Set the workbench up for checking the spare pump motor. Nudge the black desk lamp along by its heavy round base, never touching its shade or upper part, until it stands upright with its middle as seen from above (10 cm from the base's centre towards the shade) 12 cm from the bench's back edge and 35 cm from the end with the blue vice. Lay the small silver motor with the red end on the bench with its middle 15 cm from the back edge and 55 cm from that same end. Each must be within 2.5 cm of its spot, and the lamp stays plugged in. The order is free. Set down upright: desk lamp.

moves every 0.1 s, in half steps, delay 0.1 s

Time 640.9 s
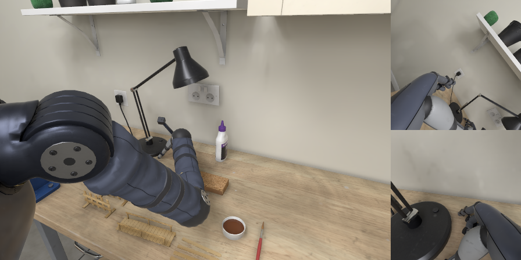C527 R466634469442577529545500589072t515487623i515606624m506544574r490540566l478539560e494604353 L356543394589510545546484413096t515512623i521394624m504394625r487393622l472396602e315607315

R474502516
R469502521
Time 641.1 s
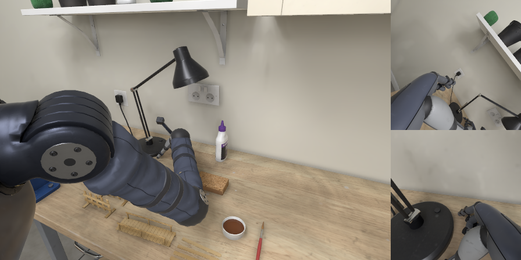C527 R464635470442576529545500589072t515487623i515606624m506544574r490540566l478539560e492604355 L356543394589510545546484413096t515512623i521394624m504394625r487393622l472396602e315607315

R469500522
R469500522
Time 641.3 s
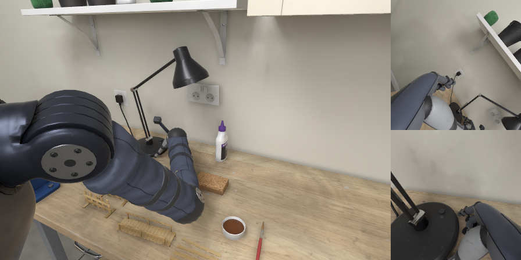C527 R461635472442577529545500590074t513486622i515606624m506544574r490540566l478539560e490604358 L356543394589510545546484413096t515512623i521394624m504394625r487393622l472396602e315607315

R463502523t505503502
R457504528t508505503
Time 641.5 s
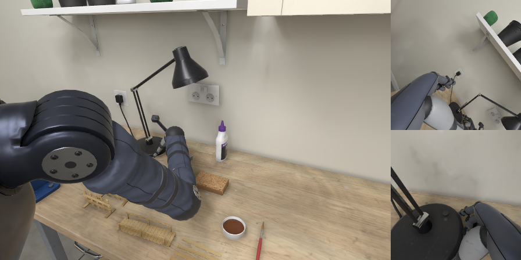C527 R459634474442577528544500590077t508483620i514607623m506544574r490540566l478539560e488604360 L357543393589510544546484412096t515512623i521394624m504394625r487393622l472396602e315607315

R452506531t511507504i501498501
R450506531t514511505i502497501
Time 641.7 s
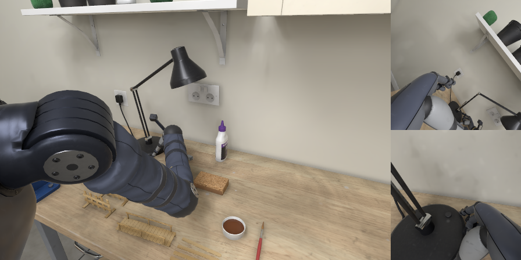C527 R456634477442577528544501590081t507480619i514608622m506544574r490540566l478539560e485604363 L357543393589510545546484412096t515512623i521394624m504394625r487393622l472396602e315607315

R450504529t515515507i502495502
R452502529502502500500t515516507i503494503
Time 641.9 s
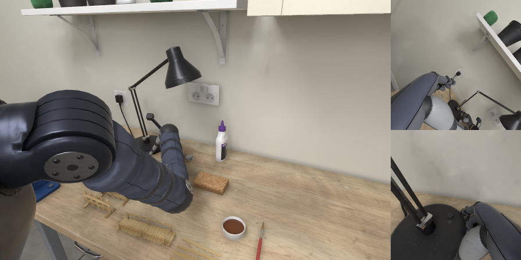C527 R452635479442577528544501590082t509480619i513610622m506544574r490540566l478539560e482603365 L356543393589510545546484413096t515512623i521394624m504394625r487393622l472396602e315607315

R455502528t514517506i503493503
R459502528t513517506i503491504
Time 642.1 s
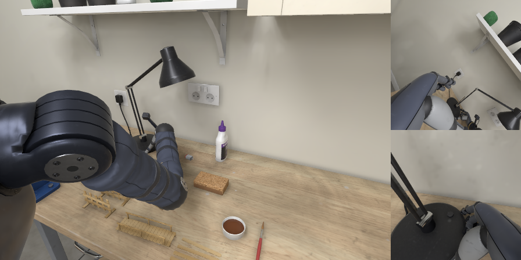C527 R448635482443577528544500590081t513482620i514611621m506544574r490540566l478539560e478603368 L356543394589510545546484413096t515512623i521394624m504394625r487393622l472396602e314607315

R467500523t512518506i503490504
R472500518t511520506i503489504
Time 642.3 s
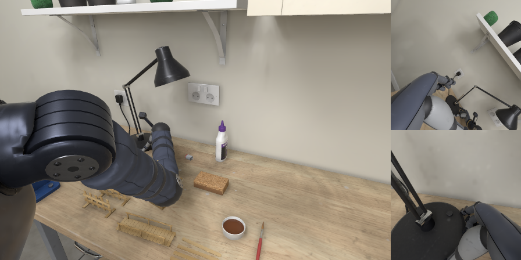C527 R445635484443577528544500590080t515482620i515610622m506544574r490540566l478539560e476602370 L356543394589510545546484413096t515512623i521394624m504394625r487393622l472396602e314607315

Rt510521506i502488504
Rt511522507i502487505
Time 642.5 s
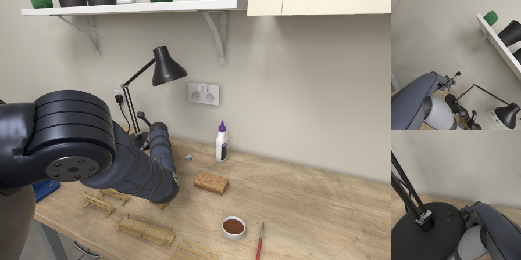C527 R443635485443577528544500590080t515482621i516610622m506544574r490540566l478539560e475602370 L356543394589510545546484413096t515512623i521394624m504394625r487393622l472396602e315607315

R489498508t511523506i502486505
Rt511524507i502485505
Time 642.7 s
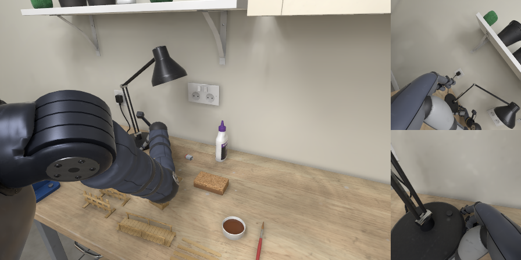C527 R443635485443577528544500590080t515482620i516610622m506544574r490540566l478539560e475602371 L356543394589510545546484413096t515512623i521394624m504394625r487393622l472396602e315607315

Rt511525507i502484505
R486498516t510527507i501484505
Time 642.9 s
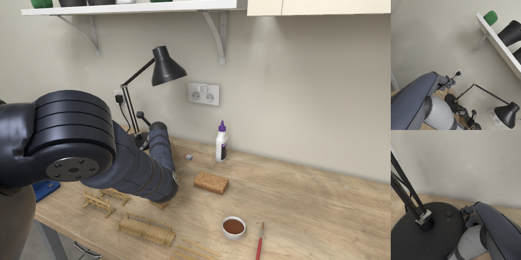C527 R443635485443577528544500590080t515482620i516610622m506544574r490540566l478539560e475602371 L356543394589510545546484412096t515512623i521394624m504394625r487393622l472396602e315607315

R485498522t511528507i501483505
R485500526i501482505
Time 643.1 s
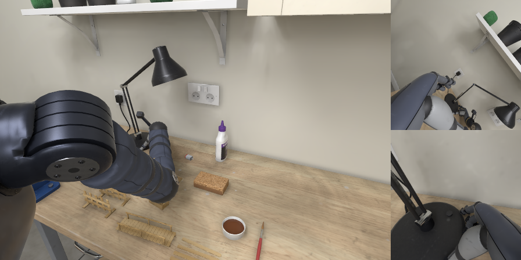C527 R443635486443577528544500590080t513482619i515609622m506544574r490540566l478539560e474601372 L356543393589510545546484412096t515512623i521394624m504394625r487393622l472396602e315607315

R485500526t511527508
R487500522t509527508i501482505
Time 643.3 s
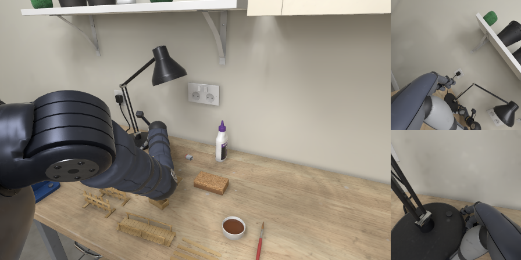C527 R442635487443577528543500590081t512480619i515608623m506544574r490540566l478539560e473600373 L356543393589510545546484413096t515512623i521394624m504394625r487393622l472396602e315607315

Rt514527508
Rt512529508
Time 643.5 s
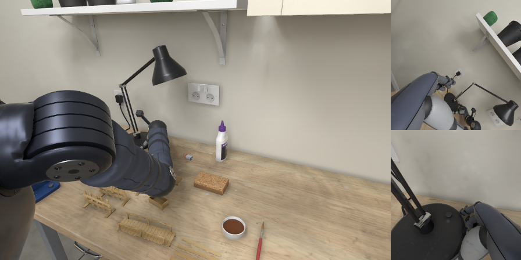C527 R442635489443577528543500590081t511478619i515606623m506544574r490540566l478539560e473600374 L356543393589510545546484413096t515512623i521394624m504394625r487393622l472396602e315607315

Rt516531508
R493500507t515532508i501484504
